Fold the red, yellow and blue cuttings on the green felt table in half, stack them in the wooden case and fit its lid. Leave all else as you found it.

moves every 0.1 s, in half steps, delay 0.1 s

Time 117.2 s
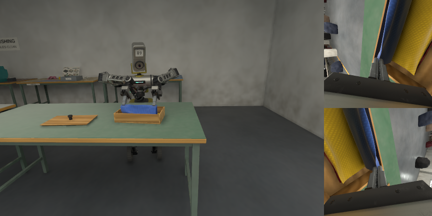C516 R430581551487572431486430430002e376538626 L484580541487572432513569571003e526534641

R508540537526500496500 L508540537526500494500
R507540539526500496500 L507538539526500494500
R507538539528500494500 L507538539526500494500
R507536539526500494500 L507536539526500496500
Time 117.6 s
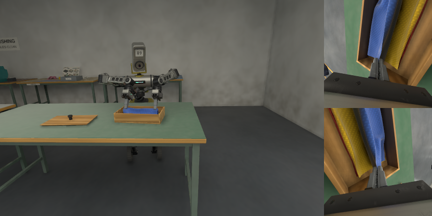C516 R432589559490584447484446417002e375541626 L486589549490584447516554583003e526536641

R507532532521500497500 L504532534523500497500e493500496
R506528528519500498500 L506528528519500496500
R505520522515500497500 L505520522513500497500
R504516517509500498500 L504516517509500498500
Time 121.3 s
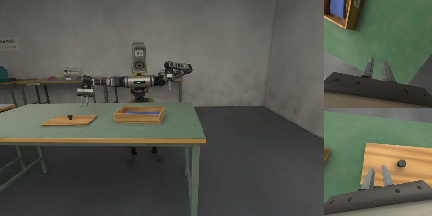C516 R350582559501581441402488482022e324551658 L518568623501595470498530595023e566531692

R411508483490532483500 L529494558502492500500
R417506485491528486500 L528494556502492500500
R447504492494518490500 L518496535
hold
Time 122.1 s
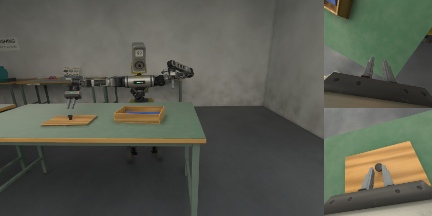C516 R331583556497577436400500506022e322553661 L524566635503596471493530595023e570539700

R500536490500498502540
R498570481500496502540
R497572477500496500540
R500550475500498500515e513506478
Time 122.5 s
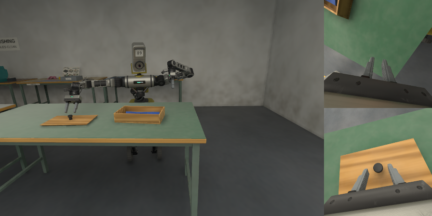C516 R331593553497577436400500504063e323555660 L524566635503596471493529595023e570539699

R501534478
R500524482
R498514489
hold
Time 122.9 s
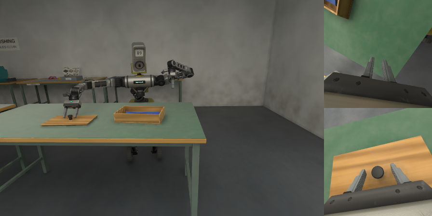C516 R331599549498577436400500503070e325556656 L524566635503596471493529595023e570539699

hold
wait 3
R500498502
hold
hold
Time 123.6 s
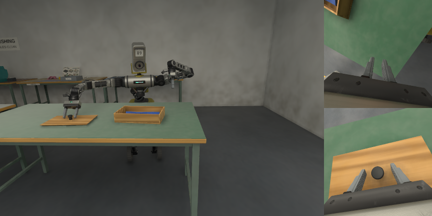C516 R331599549497577436400499503070e325556656 L524566635503596471493529595023e570539699

hold
R500502500500500500460
R500500500500500500460
R500500500500500500460
R500500500500500500460
hold
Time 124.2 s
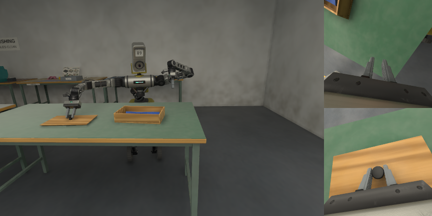C516 R331599549498577436400499503032e325556656 L524566635503596471493529595023e570539699

hold
hold
hold
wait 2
R500460500
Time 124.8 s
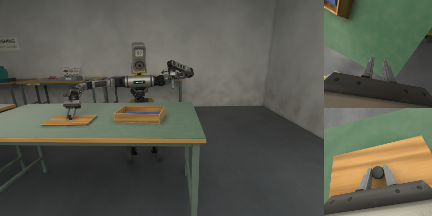C516 R331599549498577436400499503031e325556656 L524566635503596471493529595023e570539699

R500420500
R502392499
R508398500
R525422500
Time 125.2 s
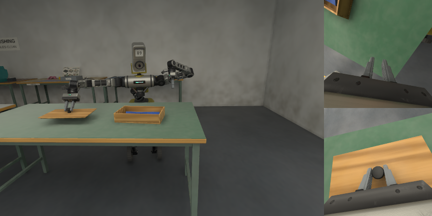C516 R331584549497577436400499503031e326553655 L524566635503596471493529595023e570539699

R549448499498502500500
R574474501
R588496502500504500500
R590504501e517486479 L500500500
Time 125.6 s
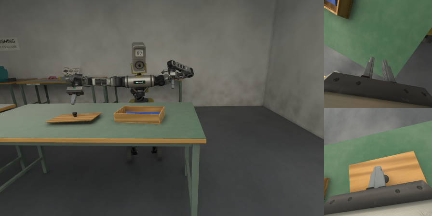C516 R343574549497576435400500505000e328549653 L524566635503596471493529595023e570539699

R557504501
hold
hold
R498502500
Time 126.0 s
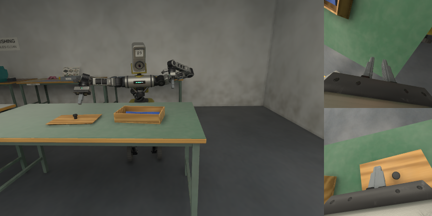C516 R353574549496576435400499506000e330547651 L524566635503596471493529595023e570539699

hold
R495506503500500500540
R485518511500498500540
R475530519500498500540
R471534520500498500540
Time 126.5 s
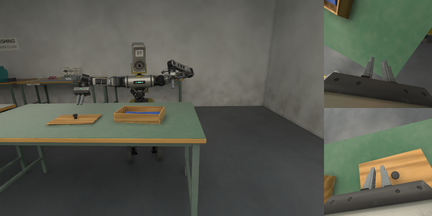C516 R351576550496576435400500505030e329548652 L524566635503596471493529595023e570539699

R471536520
R473534520500498500500
R473534518
R474534516502498499500
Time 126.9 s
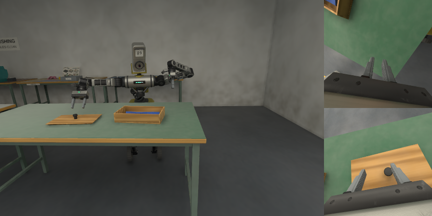C516 R345583554497576435400499504070e324551658 L524566635503596471493529595023e570539699

R475534511
R478536505500498500500
R484536496
R488536489
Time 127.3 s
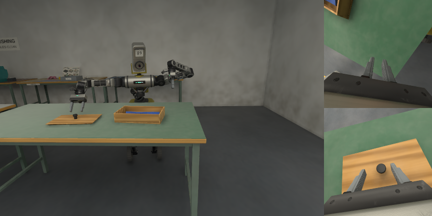C516 R340591557498576436400500502070e322554662 L524566635503596471493529595023e570539699

R493534484
R496530483
R498520483
R500510492
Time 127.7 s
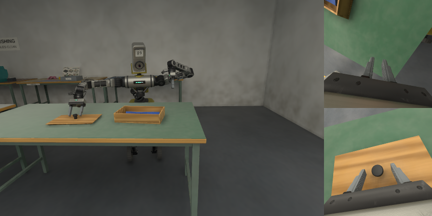C516 R338599553498576436400500502070e324556659 L524566635503596471493529595023e570539699

R500502498
hold
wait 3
R500500498
hold
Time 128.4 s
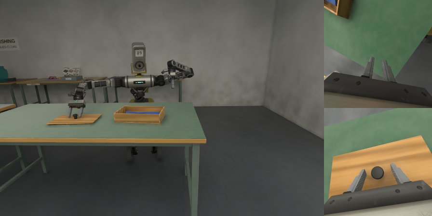C516 R338599552498576435400500502070e324556658 L524566635503596471493529595023e570539699

hold
hold
R500500500500500500460
R500500500500500500460
R500498500500500500460
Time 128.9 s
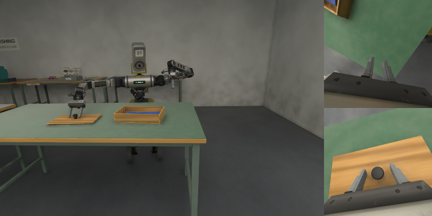C516 R338599552498576435400500502050e324556658 L524566635503596471493529595023e570539699

R500498500500500500465
hold
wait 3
R500458500
R500416500
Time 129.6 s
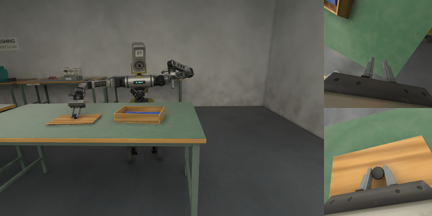C516 R338599552498577436400500502031e324556658 L524566635503596471493529595023e570539699

R504392499
R510402500e508466492
R529424501
R551450500500502500500
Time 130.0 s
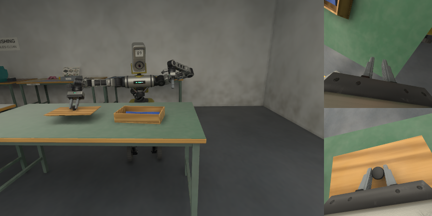C516 R339581552498577436400500502031e325551657 L524566635503596471493529595023e570539699

R577476498500502500500
R593490497500504500500
R599496499
R601498499500502500500
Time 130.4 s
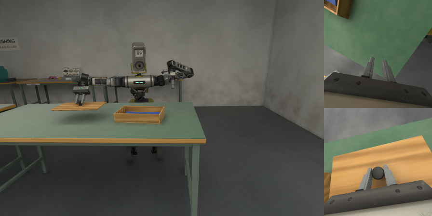C516 R354574552497577436400500505031e329547652 L524566635503596471493529595023e570539699

R599500499500502500500
R599498499498504500500e540482462
R599498499
R599496499500502500500
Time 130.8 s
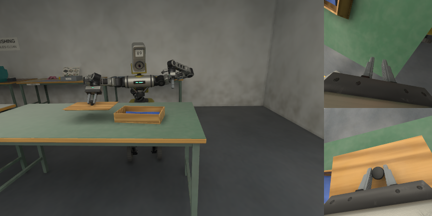C516 R375575551495577436400500507031e336545644 L524566635503596471493529595023e570539699

R598498501500504500500
R599498499
R599498499500502500500
R599498499500504500500
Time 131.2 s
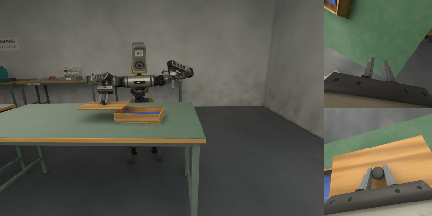C516 R399574551493576436401500510031e352542634 L524566635503596471493529595023e570539699

R600496501e578484467
R598496501500504500500e580482474
R597496498
R599498499498502500500
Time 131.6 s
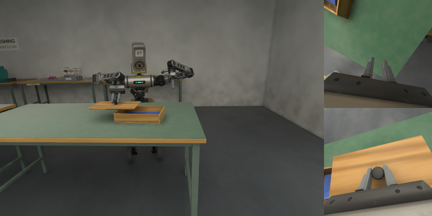C516 R418574551491577436401500513031e365539629 L524566635503596471493529595023e570539699

R599498499498504500500
R599498499
R599498499500504500500
R595498500
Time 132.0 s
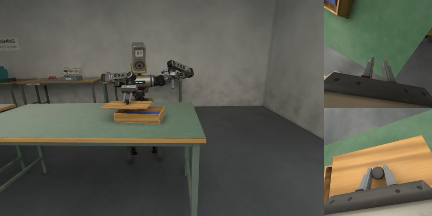C516 R442574550489576436401500516031e391539625 L524566635503596471493529595023e570539699

R580502502500502500500
R559508502498502500500
R533516500
R515520499
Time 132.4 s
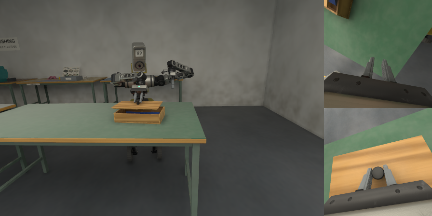C516 R456576551488577437402500519031e404541627 L524566635503596471493529595023e570539699

R504512499
hold
hold
hold
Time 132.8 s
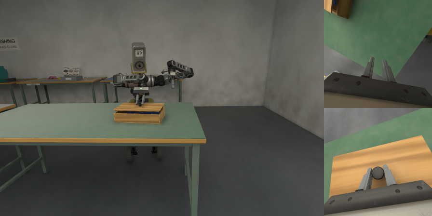C516 R458579550488576436402500519031e406542627 L524566635503596471493529595023e570539699

R500500502
R500504502
R500510502
R500510500
R500510502
